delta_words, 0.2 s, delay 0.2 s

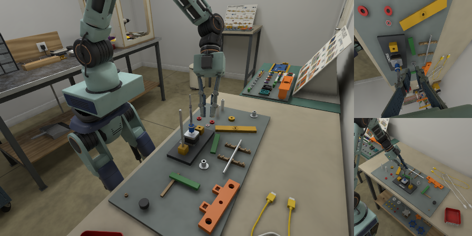R 77 331 553, -10 81 -58, 94 -11 -32, 18. Base. Camera 475, -4 53 84, 100 7 0

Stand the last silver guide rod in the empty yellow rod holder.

R right 31 down 43 near 80 tipaway 27 cw 7 tipright 9 B500500500
